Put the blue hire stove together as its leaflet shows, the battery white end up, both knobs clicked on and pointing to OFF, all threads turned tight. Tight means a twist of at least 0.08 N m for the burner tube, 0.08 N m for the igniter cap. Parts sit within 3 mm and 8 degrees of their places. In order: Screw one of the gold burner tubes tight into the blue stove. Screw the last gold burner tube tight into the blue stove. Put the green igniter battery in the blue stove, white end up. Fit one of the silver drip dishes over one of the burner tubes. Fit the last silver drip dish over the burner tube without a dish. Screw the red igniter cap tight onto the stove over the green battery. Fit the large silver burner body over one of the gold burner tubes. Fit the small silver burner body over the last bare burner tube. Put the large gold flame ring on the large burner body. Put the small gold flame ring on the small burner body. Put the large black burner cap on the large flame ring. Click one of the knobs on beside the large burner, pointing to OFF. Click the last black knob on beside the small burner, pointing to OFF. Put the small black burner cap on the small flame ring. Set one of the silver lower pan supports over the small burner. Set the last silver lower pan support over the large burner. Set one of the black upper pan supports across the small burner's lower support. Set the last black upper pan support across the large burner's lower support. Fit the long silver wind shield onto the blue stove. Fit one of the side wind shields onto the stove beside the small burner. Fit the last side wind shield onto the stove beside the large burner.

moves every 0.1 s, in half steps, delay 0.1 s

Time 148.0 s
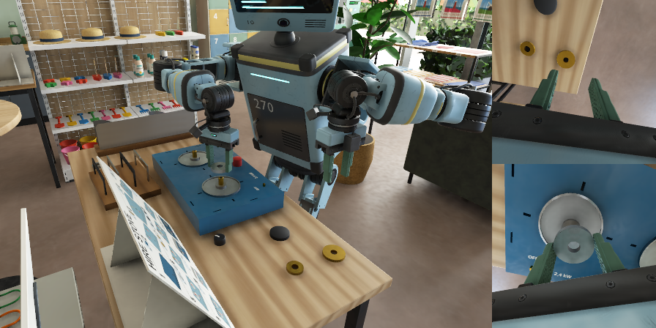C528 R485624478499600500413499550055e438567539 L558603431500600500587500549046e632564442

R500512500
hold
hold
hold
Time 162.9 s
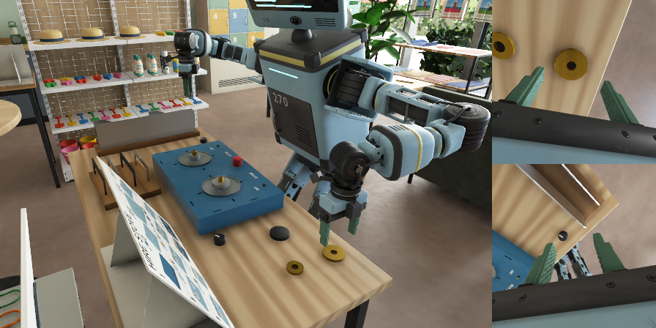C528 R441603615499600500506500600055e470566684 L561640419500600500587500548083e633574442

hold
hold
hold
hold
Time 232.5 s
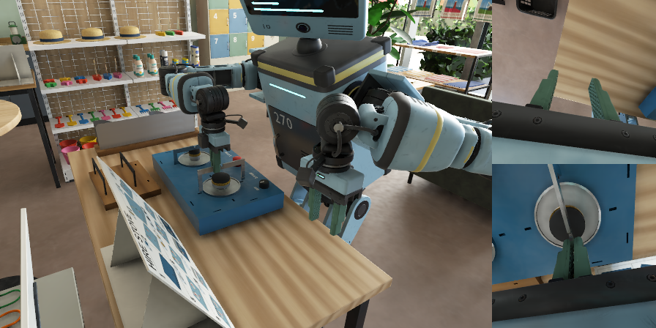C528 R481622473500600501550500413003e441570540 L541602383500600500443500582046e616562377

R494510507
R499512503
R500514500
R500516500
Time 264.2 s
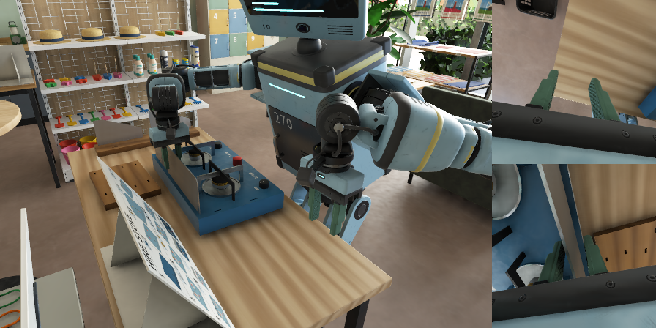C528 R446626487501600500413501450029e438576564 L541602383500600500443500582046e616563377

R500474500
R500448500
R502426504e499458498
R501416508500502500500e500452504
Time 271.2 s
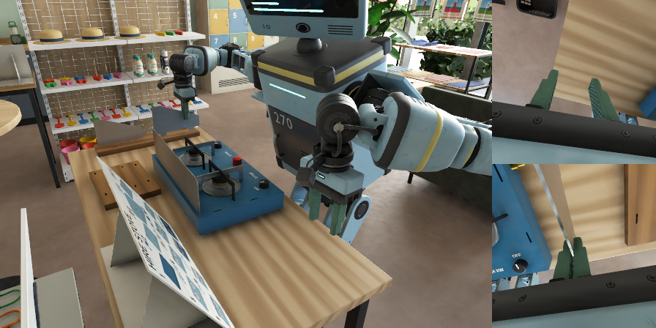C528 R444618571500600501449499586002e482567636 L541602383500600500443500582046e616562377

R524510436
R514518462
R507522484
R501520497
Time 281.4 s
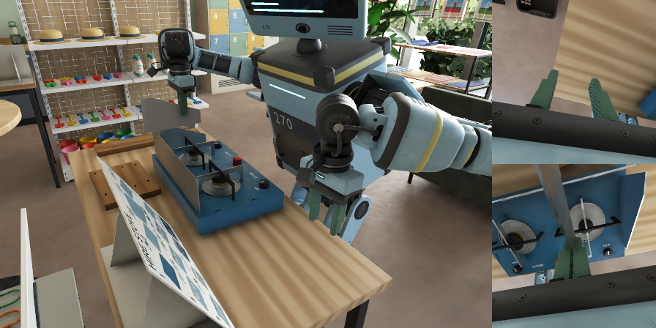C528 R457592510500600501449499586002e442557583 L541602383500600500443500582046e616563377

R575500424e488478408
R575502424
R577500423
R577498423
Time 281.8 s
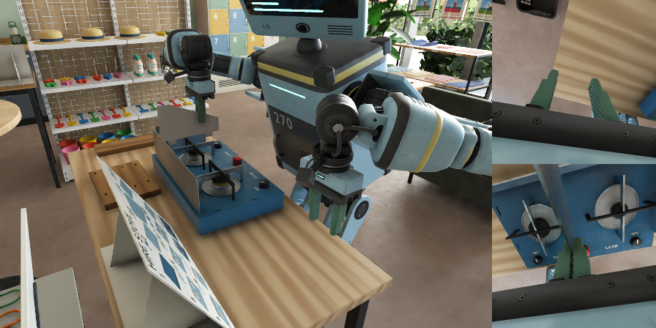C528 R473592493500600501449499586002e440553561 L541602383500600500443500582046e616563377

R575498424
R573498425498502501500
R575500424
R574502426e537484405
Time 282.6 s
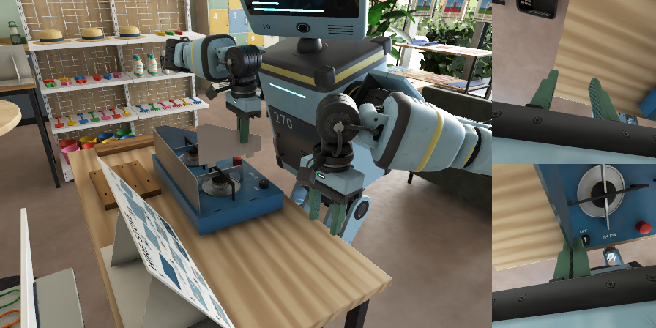C528 R504598462499600501450499587002e453549520 L541602383500600500443500582046e616562377

R513584484
R503586497
R500578500e492554497
R498564501500500500500
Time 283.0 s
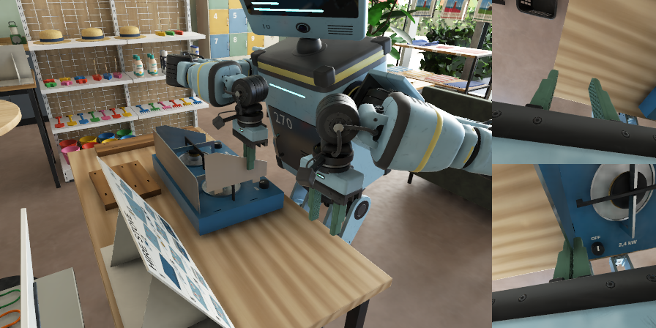C528 R506616460500600500450499587002e453560516 L541602383500600500443500582046e616562377

R498546501
R500528500
R501512502
hold
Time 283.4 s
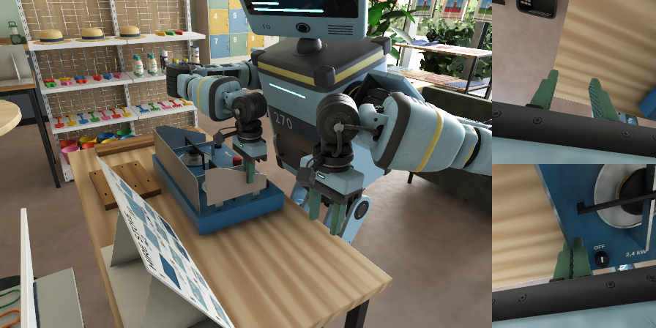C528 R506624460500600501450499587002e453565516 L541602383500600500443500582046e616562377

hold
hold
R494502490
R489504483
R493508488
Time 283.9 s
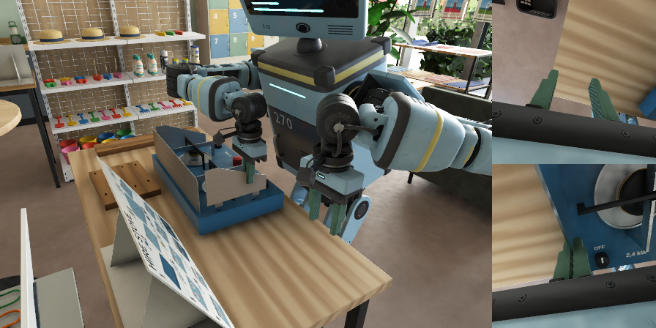C528 R505624459500600501450499587002e453565515 L541602383500600500443500582046e616562377

R498510496499500503500
R500514500
R500518500
R500520500
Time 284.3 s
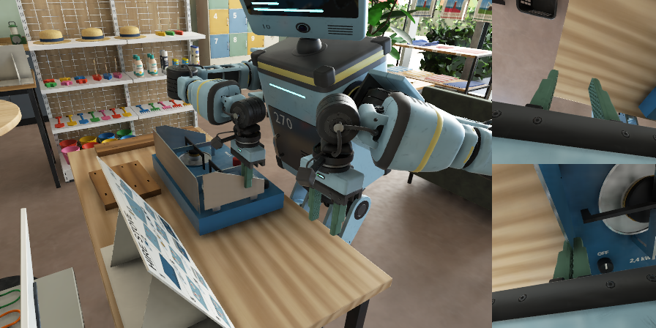C528 R505627458499600500450499587002e453567515 L541602383500600500443500582046e616562377

R500518500
R500512500
hold
hold
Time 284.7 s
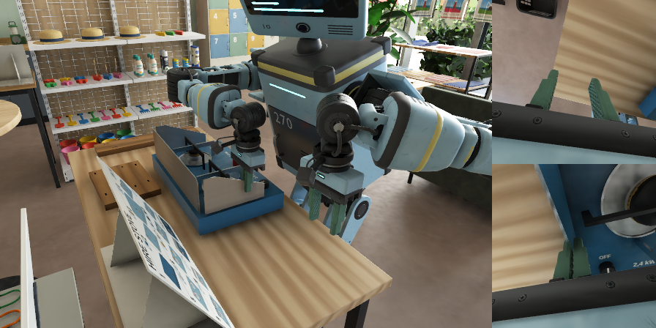C528 R505629458499600500450499587002e453568515 L541602383500600500443500582046e616562377

hold
R500508500500500500526
hold
hold
hold
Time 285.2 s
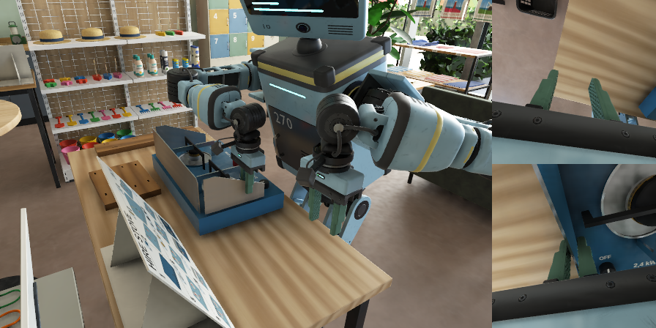C528 R505630458499600500450499587026e453568515 L541603383500600500443500582046e616563377

hold
hold
R498486501
R500462500
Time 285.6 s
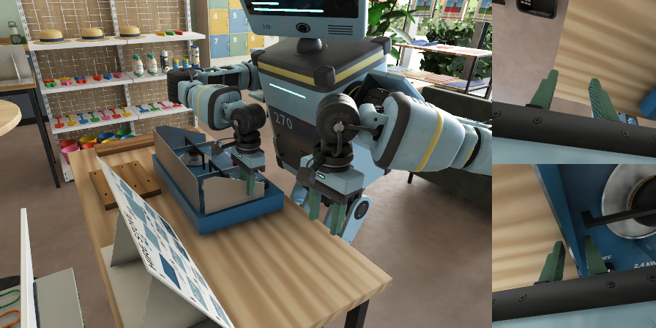C528 R505629458499600500450499587028e453568515 L541602383500600500443500582046e616563377

R500440500
R500424500
R496420506500502500500e498452512
R488420518499504498500e492452523
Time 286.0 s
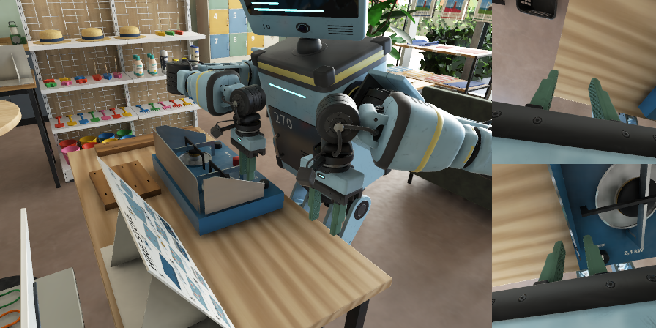C528 R504613458499600500451500587028e453559516 L541602383500600500443500582046e616562377

R475436538499506498500
R458462561502510499500
R447480576502512499500
R443494582500514500500
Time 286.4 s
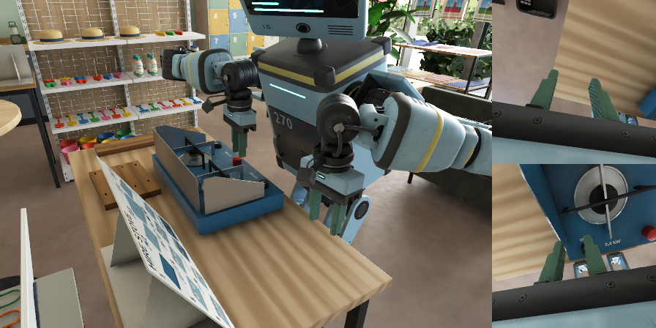C528 R496604470500600500457500590028e446555530 L541602383500600500443500582046e616563377

R442500584500514500500
R442500584502514499500
R441500583502514499500
R443500582501514502500e486506607
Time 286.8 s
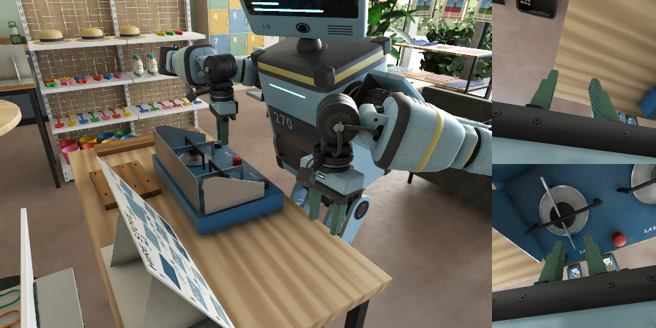C528 R483603489500600500467500594028e440557553 L541602383500600500443500582046e616563377

R443500582501514502500e495500610
R443500582502514499500
R442500584502514499500
R441500583500514500500
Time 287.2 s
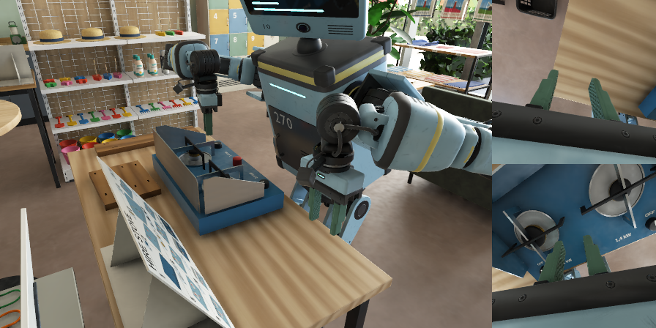C528 R470603507500600500477500597028e440559578 L541602383500600500443500582046e616562377

R443500582500514500500
R444502584502514499500
R443500582503512501500
R441500583501514502500
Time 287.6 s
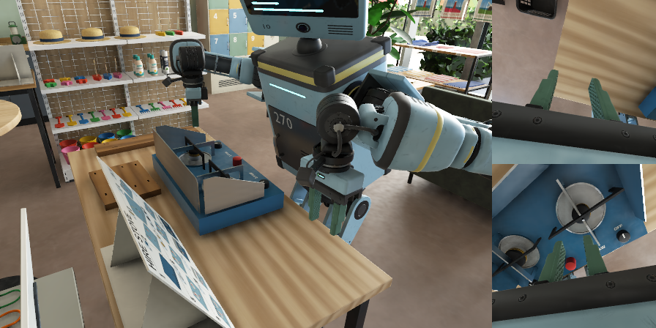C528 R458603525500600500487500599028e448563601 L541602383500600500443500582046e616562377

R441500583500514500500
R442500584500514500500
R444500584503514501500
R445500581503514501500
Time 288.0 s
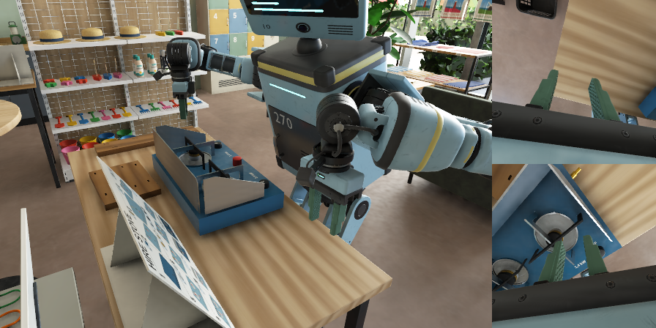C528 R445603544500600500498500600028e460566618 L541602383500600500443500582046e616562377

R451500570500512500500
R466500549500508500500
R479500528
R491500510501502502500
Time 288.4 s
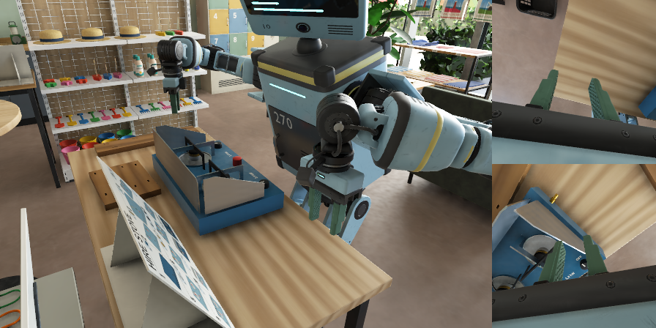C528 R437603555500600500504500600028e466567625 L541602383500600500443500582046e616562377

hold
R500500500
hold
hold
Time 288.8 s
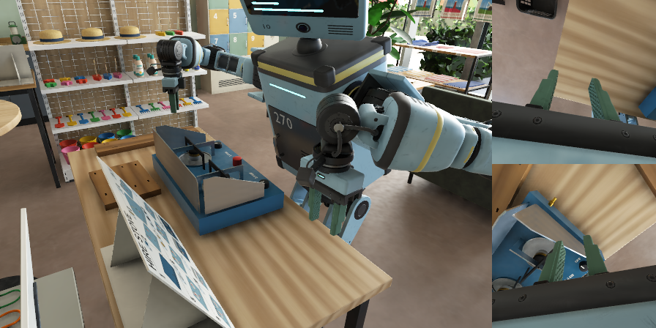C528 R437603556500600500505500600028e467567625 L541602383500600500443500582046e616562377

hold
hold
hold
hold
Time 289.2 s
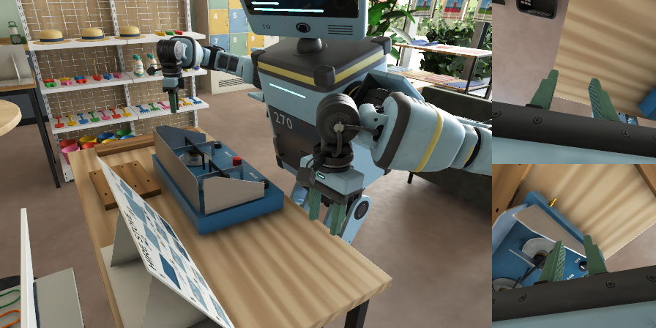C528 R437603556500600500505500600028e467567625 L541602383500600500443500582046e616562377

hold
hold
hold
hold
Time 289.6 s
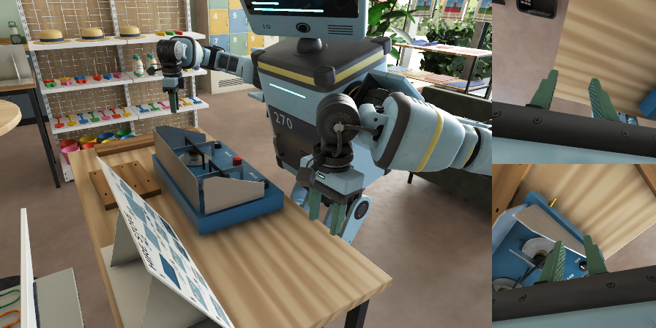C528 R437603556500600500505500600028e467567625 L541602383500600500443500582046e616562377

done
